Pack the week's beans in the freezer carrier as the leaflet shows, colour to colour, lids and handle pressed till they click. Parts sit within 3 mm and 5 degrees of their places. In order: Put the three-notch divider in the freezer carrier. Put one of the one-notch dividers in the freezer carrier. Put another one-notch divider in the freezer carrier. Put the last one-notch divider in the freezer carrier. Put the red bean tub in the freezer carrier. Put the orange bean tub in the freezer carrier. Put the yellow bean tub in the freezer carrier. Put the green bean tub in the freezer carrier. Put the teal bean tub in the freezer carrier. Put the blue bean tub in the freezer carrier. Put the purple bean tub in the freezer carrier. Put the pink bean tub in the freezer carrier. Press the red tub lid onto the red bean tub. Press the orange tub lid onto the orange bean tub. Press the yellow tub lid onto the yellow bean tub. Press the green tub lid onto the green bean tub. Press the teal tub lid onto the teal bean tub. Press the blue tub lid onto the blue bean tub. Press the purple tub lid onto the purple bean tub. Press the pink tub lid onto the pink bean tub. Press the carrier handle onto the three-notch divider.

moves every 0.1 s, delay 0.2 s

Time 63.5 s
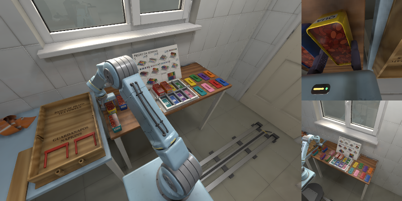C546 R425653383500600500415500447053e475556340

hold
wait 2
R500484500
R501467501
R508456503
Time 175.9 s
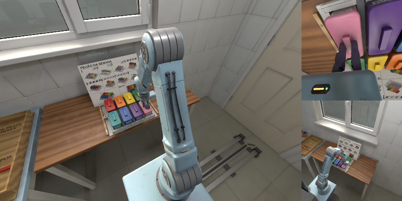C546 R491646380500600501411500454013e508532331

R501494500
hold
R500496501
hold
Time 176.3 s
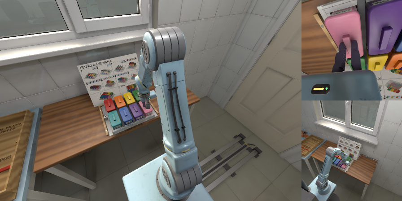C546 R492645380500600500411499454013e509532330

hold
R500502500
R500506499500499500510
R500505499
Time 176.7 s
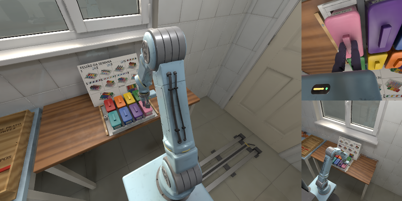C546 R492644380500600500411500454013e509532330

hold
hold
R501499501
R500489500
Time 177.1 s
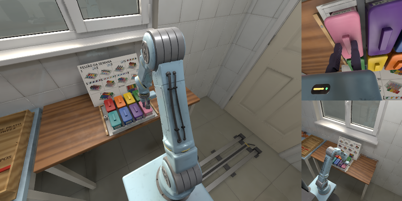C546 R492646380499600500411499454023e509532331

R499479500
R499484499
R500495500
hold
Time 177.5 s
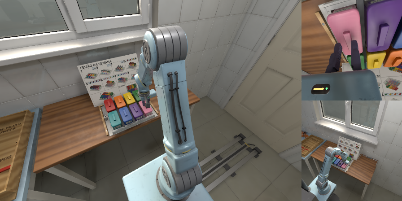C546 R491641380499600500411499454023e510530328

hold
hold
B500495500
B500484500
